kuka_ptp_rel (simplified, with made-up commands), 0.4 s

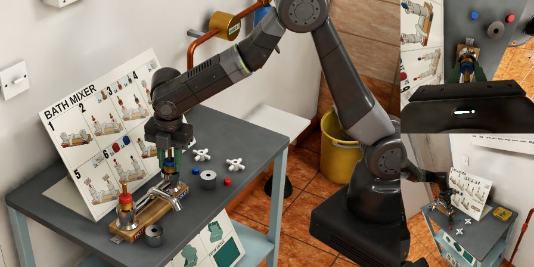R joints -47 40 83 0 58 -68, 462 331 96, 0 0 -100, -91 -42 0, 30. Torso joints 470. Base. Camera -500 1161 1046, 59 -58 -56, -70 -72 0

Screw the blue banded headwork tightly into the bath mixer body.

PTP_REL {A1 0.04, A2 0.09, A3 -0.16, A4 0.05, A5 0.29, A6 47.75}
GRIP(0.0)
